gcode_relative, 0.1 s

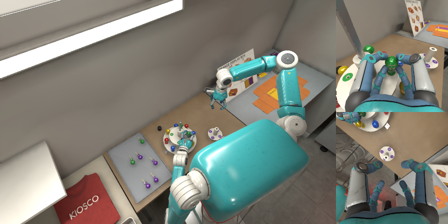R 392 -159 304, 0 0 -100, 16 -99 0, 56, tips 0 -35 123, 35 0 123, 0 34 123, -35 0 123. L 380 38 132, 70 -68 -21, -38 -61 70, 28, tips 0 21 124, 21 0 124, 0 -21 124, -20 0 123. Base. Camera -134 410 1163, 56 -26 -79, -45 -89 -3

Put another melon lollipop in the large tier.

T1 G91 G1 X0.0 Y0.0 Z0.0 A0.0 B0.0 C0.0 S56.4
T2 G91 G1 X-2.2 Y2.3 Z1.8 A1.0 B-0.3 C-1.3 S34.8
T2 M100 (thumb) 0.0 1.8 -0.5
T2 M100 (index) 2.2 0.0 -0.4
T2 M100 (middle) 0.0 -2.2 -0.4
T2 M100 (ring) -2.2 0.0 -0.4
